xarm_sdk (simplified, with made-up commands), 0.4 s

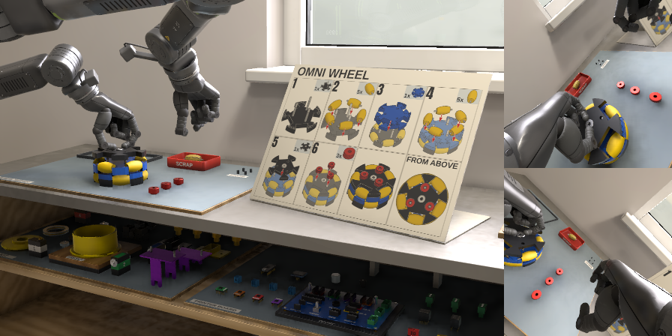R 429 -288 131, 0 0 -100, 99 15 0, 27, tips 16 18 107, 16 76 107, 6 44 74, -10 40 66, -22 39 59. L 456 -76 75, -1 -5 -100, -91 41 -1, 4, tips 18 -33 107, 18 -59 108, 6 -45 63, -10 -43 56, -22 -42 51. Base. Camera -662 -1024 361, 86 47 -22, 48 -88 -1
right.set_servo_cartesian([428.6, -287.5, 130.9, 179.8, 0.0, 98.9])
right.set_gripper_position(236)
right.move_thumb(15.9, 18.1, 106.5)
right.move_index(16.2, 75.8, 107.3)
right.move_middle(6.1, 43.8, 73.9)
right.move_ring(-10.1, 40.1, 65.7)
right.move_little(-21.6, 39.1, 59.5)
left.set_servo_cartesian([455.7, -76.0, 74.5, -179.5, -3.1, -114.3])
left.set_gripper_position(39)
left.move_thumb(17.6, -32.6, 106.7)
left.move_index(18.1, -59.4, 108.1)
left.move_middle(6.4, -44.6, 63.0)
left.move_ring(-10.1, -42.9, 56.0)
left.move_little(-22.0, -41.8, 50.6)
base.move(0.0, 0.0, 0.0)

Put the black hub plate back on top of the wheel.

right.set_servo_cartesian([428.6, -287.7, 130.8, 179.8, 0.0, 98.9])
right.set_gripper_position(233)
right.move_thumb(15.9, 18.1, 106.6)
right.move_middle(6.2, 43.8, 74.0)
right.move_ring(-10.1, 39.4, 65.8)
right.move_little(-21.4, 38.6, 59.5)
left.set_servo_cartesian([456.3, -76.1, 64.9, -179.5, -3.1, -114.3])
left.set_gripper_position(0)
left.move_thumb(17.6, -36.6, 104.7)
left.move_index(19.1, -53.4, 105.1)
left.move_middle(6.4, -44.5, 63.5)
left.move_ring(-10.7, -42.4, 56.2)
left.move_little(-21.7, -41.9, 50.5)
base.move(0.0, -0.1, 0.0)
